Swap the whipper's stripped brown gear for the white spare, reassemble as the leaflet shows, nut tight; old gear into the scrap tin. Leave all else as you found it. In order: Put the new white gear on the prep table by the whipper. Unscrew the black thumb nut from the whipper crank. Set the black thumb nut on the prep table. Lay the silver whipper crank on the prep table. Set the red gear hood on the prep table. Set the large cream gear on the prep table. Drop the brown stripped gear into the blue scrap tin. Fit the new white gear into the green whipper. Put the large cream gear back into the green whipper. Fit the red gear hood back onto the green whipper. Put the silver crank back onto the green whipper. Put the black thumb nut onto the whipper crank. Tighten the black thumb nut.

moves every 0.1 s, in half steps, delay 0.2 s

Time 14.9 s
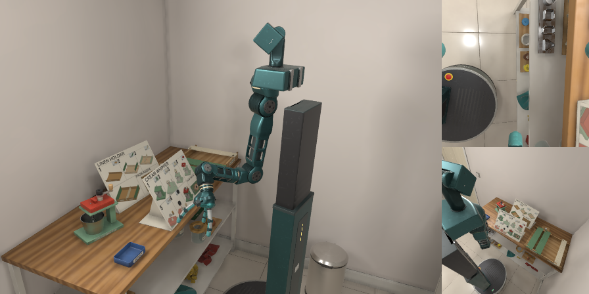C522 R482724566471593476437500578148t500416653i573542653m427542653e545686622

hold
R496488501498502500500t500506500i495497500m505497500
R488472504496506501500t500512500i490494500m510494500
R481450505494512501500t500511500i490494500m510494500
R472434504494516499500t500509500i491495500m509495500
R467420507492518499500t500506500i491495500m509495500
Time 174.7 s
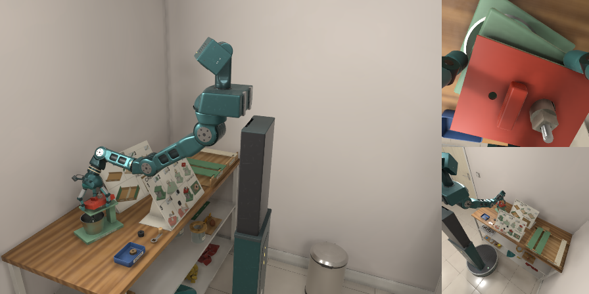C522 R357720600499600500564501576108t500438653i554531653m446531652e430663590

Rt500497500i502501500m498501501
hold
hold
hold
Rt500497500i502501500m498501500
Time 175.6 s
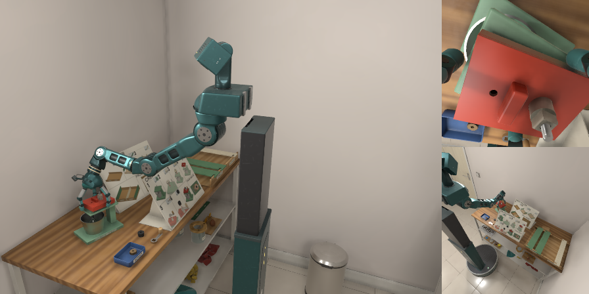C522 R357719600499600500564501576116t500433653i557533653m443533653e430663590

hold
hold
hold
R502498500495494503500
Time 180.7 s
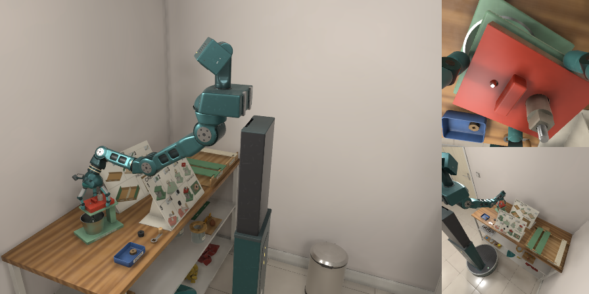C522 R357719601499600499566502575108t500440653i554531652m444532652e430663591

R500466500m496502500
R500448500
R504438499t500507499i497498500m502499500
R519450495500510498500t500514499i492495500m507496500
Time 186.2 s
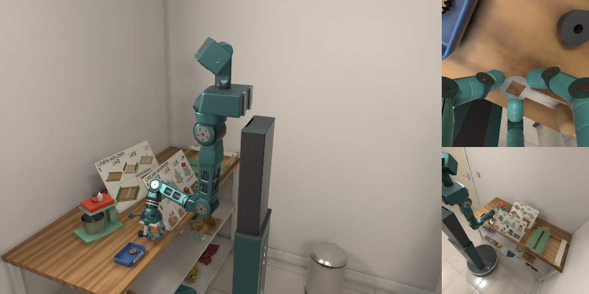C522 R427750581500600500536500593028t500478651i519511652m480511652e491698567

R423426510500512500500
R423426510500512500500
R423426512500510500500
R423426512500510500500
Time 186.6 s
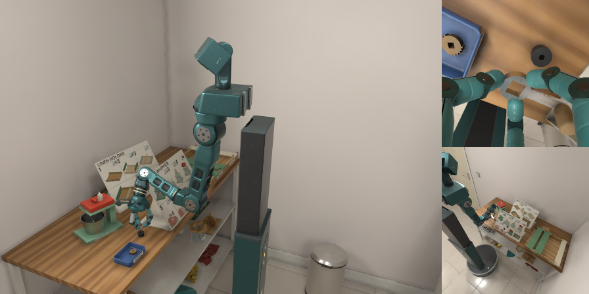C522 R412735583500600500543500590028t500478651i519511652m480511652e477696573

R423424510500512500500
R423426510500512500500
R423426512500512500500
R422430518500512502500
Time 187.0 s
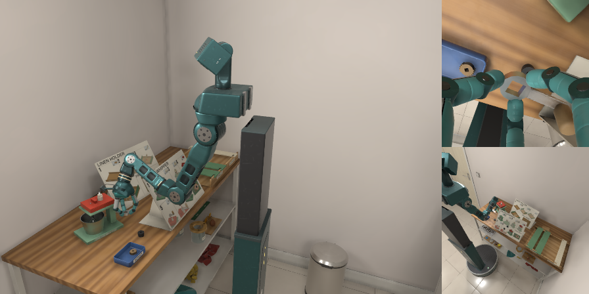C522 R396719585501600500550499586028t500478651i519511652m480511652e460690579

R420442531500512502500
R419456548500512502500
R423476562500512502500
R432492568500510500500
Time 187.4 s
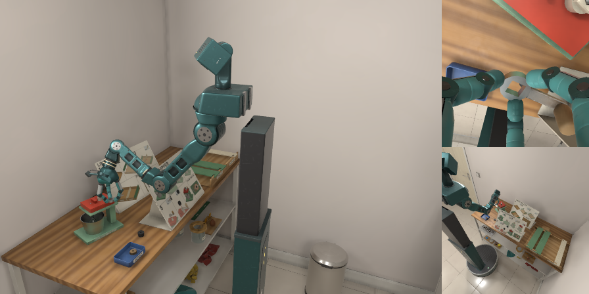C522 R379705589501600500558499582028t500478651i519511652m480511652e443678584

R445502562502508500500
R460508546502506502500
R477522527
R492530509502502502500
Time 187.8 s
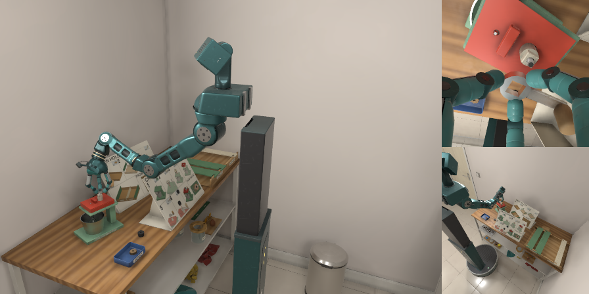C522 R364702603502600500564499577028t500478651i519511652m480511652e432664592

R500522502
hold
hold
Ri489492494m512492494
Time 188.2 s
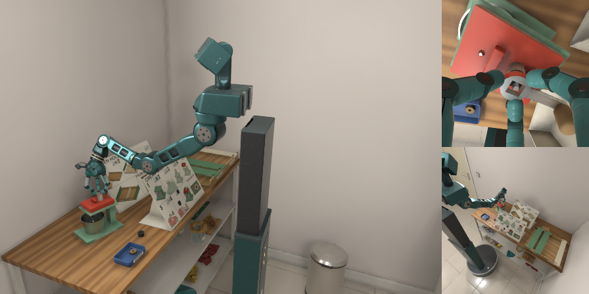C522 R361707606501600500566499576028t500478651i519511652m480511652e431662593

Ri489492494m511492494
R504504501i489492495m511492495
R506510501t500509497i489492495m511492494
R504516501i489492495m511492495
R502518500i489492494m511492494
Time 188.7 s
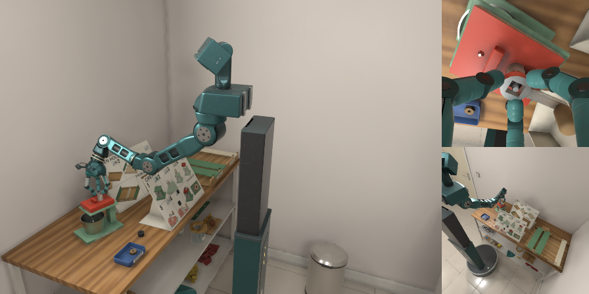C522 R361707606500600500565499576028t500478651i519511651m480511652e431663593

R500514500i489492494m511492494
Ri489492494m511492494
R500500500t500509496i490492495m511492495
Ri490492495m511492495
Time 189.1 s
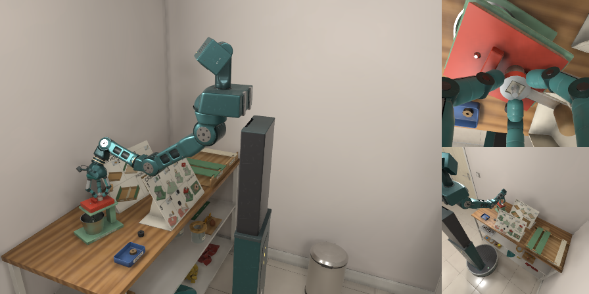C522 R362710606500600500566499576028t500478652i519511651m481511651e432664593

Rt500507497i492494496m508494496
R500500500t500502499i497498499m503498499
R500498500t500499500i501500500m499500500
Rt500499500
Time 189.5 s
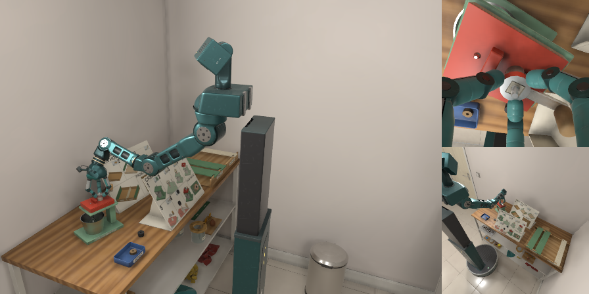C522 R362710606500600500565499576028t500478652i519511651m480511652e432664593

Rt500498500i501501500m499501500
R500498500t500498500i502501500m498501500
R500496500t500494500i505503500m495503500
R500480500t500494500i506503500m495503500
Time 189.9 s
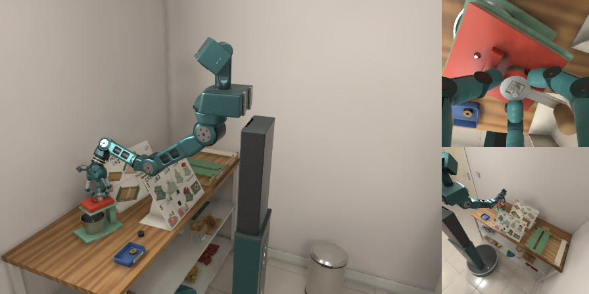C522 R362710606500600500565499576032t500476652i521512652m479512652e432664593

R500464498500502500500t500499500i502501500m499501500
R505456485500510500500
R511456467500518500500
R516458452500526500500i499500501
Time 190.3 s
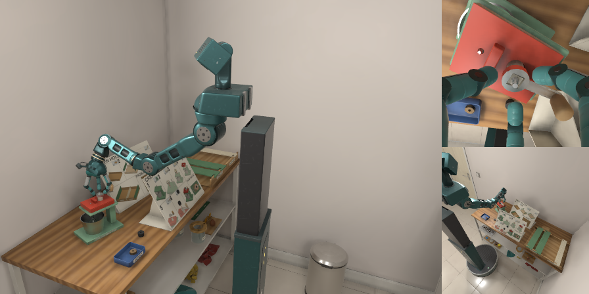C522 R362705606500600501567499575042t500471652i525514652m475515652e432663593

R522460443500532500500
R535470449500528498500
R547486463498522498500
R554512478498516500500
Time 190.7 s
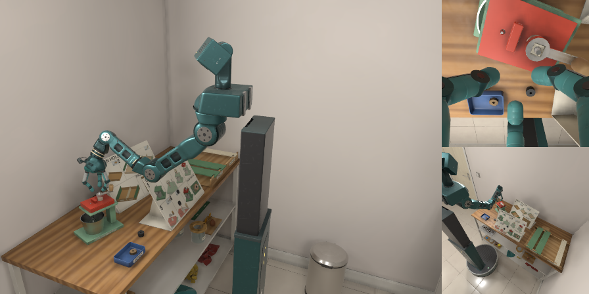C522 R366696596500600501580500560039t500473652i524514653m476514652e434668587

R558538491500516500500
R561562498500518498500
R562578502500522498500
R564586502500522500500
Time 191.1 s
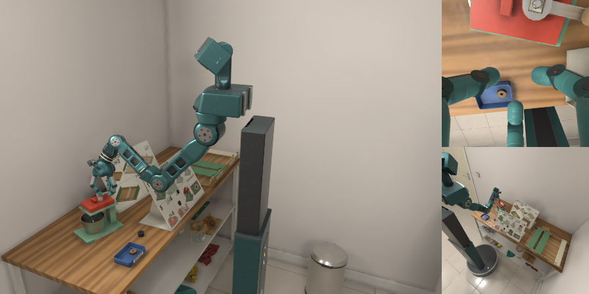C522 R377700591500600500587500549039t500473652i524514653m476514652e443678583

R566588503500522500500
R567588501500524500500
R566590503500524500500
R566588503500524498500
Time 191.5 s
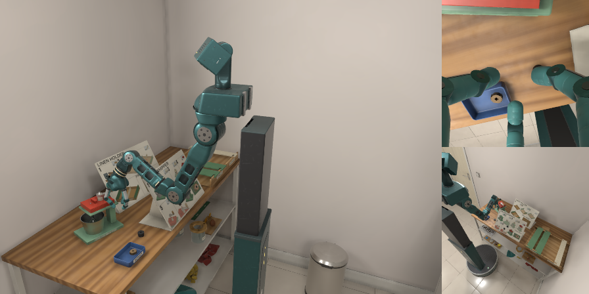C522 R391718592500600500594500533039t500473652i524514653m476514652e460690578

R564584502500522498500
R557574501502518500500
R544562501502516500500
R530548501500510500500
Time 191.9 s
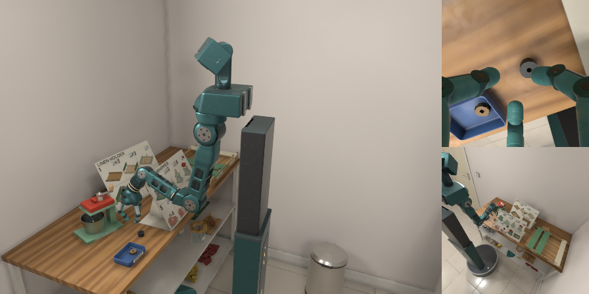C522 R405737592501600500599499517039t500473652i524514653m476514652e479697572

R516536501500506500500
R506520501
hold
hold
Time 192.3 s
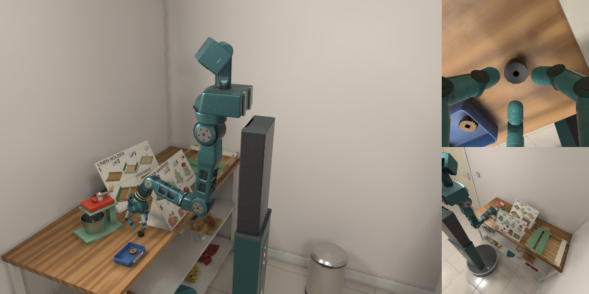C522 R411746593501600500600499510039t500473652i524514653m476514652e488698568

hold
R500516500
R500532500500500502500
R500540500
R500538500
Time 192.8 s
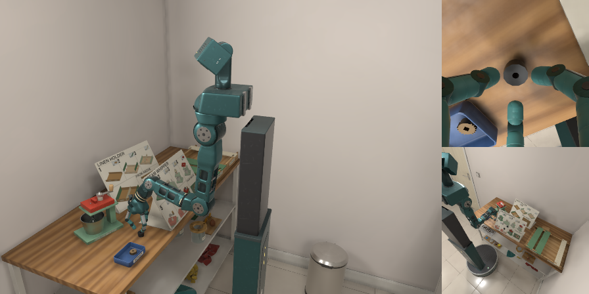C522 R411748593501600500600499510039t500473652i524514653m476514652e488698568

R500524500
hold
hold
Rt500501501i497498500m501499501
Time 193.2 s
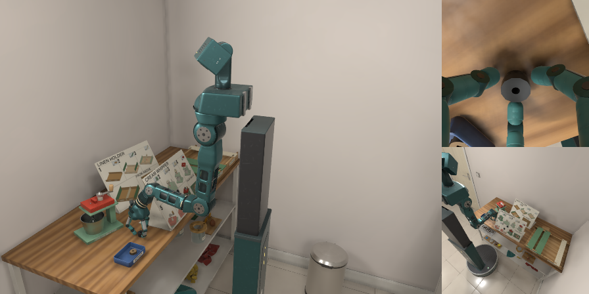C522 R411755593500600500600500510039t500473652i524514653m476514652e489698568

Rt500504501i495497500m503498501
Rm504498500
Rt500506500i495497500m505497500
Rt500505500m505497500
Rt500503499i496498499m503498499
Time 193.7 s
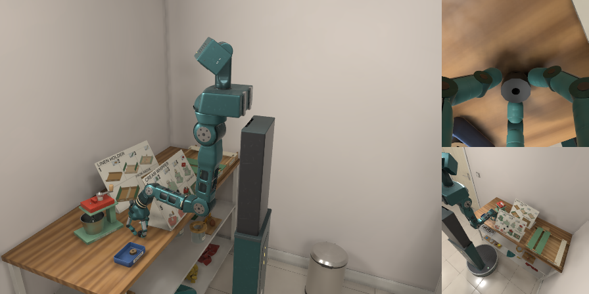C522 R411755593500600500600500510032t500476653i520512653m478513653e489698568

Rt500508496i489494494m510494495
Rt500513493i482490490m517490490
hold
Rt500514493i481489489m519489489
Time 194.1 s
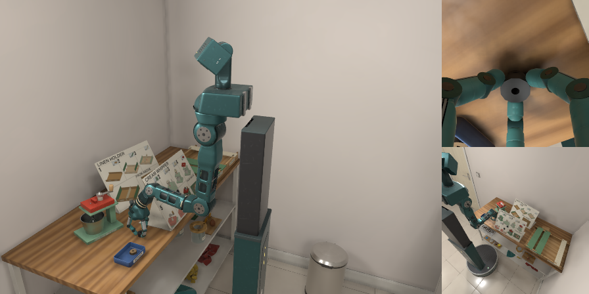C522 R411755593500600500600500510027t500479653i518511653m480511653e489698568

Rt500514493
hold
hold
R500484500
R498468500
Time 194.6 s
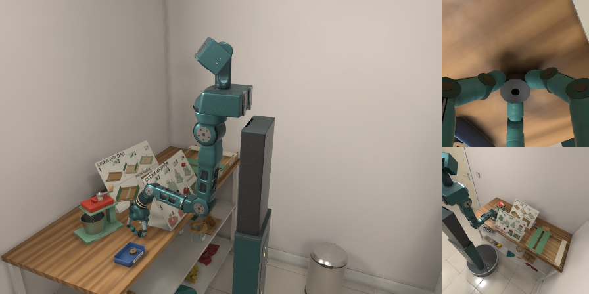C522 R411755593500600500600500510025t500480652i518510652m481511652e489698568

R492462499500494500500
R484462497500488500500
R474452496500482500500
R466438495500476500500
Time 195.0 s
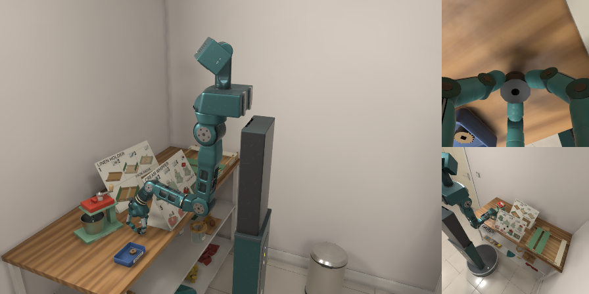C522 R411750592500600500599500511025t500480652i518510652m481511652e488698568

R457424493500470500500
R450414494500466500500
R448410494500464500500
R448410494498464498500
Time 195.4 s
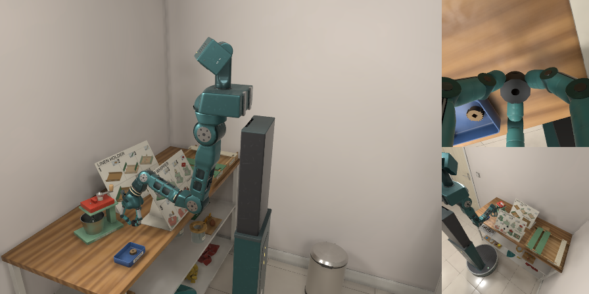C522 R404737591499600500596501528025t500480652i518510652m481511652e480697572

R449412492498466498500
R450416494500466500500
R453428500500466500500
R454442507500466500500
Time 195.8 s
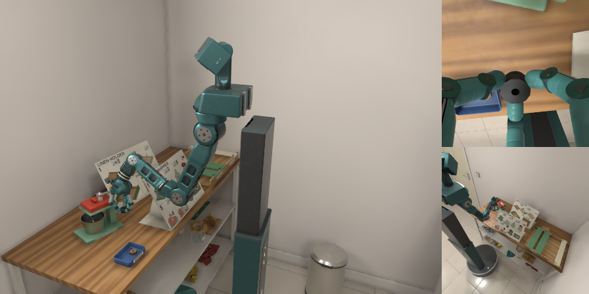C522 R392718590500600500585500552025t500480652i518510652m481511652e462691578

R457458513498466500500
R461470518498464500500
R462480520500464500500
R462486522500464500500
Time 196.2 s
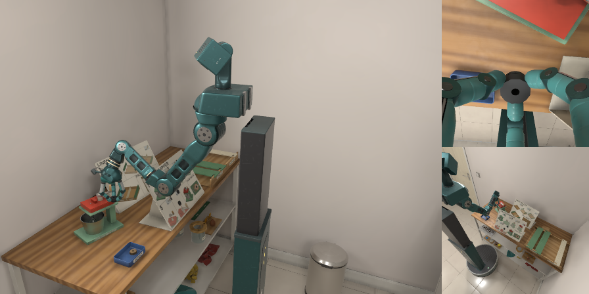C522 R383705591500600500569500572025t500480652i518510652m481511652e448682583

R461492526500464500500
R463496528500464500500
R465498529500464500500
R463498530500464502500
